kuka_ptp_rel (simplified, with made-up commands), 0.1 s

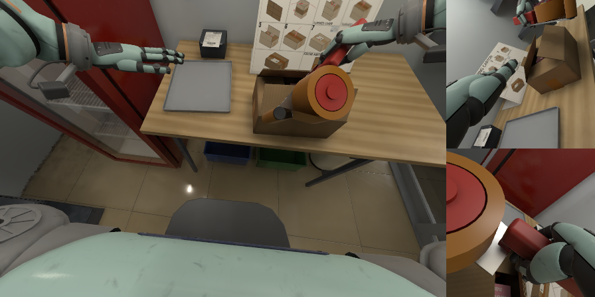R joints 59 75 -24 110 127 -82 10, 484 -213 228, 7 12 -99, 49 86 14, 0, tips 16 55 90, 20 51 102, 5 31 82. L joints 44 97 -18 133 121 -51 12, 400 192 229, 15 -21 -97, -55 79 -26, 25, tips 49 -87 62, 22 -120 82, 4 -128 86. Torso joints 229. Base. Camera 135 6 472, 43 5 -90, 9 -100 -1

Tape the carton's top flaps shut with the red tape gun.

R: PTP_REL {A1 -1.78, A2 -0.14, A3 1.48, A4 -2.60, A5 -4.02, A6 3.91, A7 0.15}
L: PTP_REL {A1 6.50, A2 -5.39, A3 -5.92, A4 1.58, A5 -10.60, A6 -2.75, A7 12.38}
L: GRIP(24.5)
L: SET_thumb({thumb_x 0.4, thumb_y -0.1, thumb_z -1.0})
